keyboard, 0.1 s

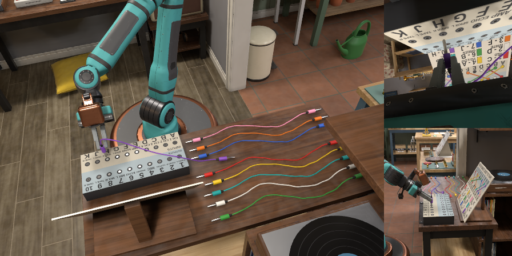R -341 812 671, 21 59 -78, 96 0 27, 12. Camera 1726, -4 74 67, 100 6 0

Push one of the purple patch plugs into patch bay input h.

> f3 x12
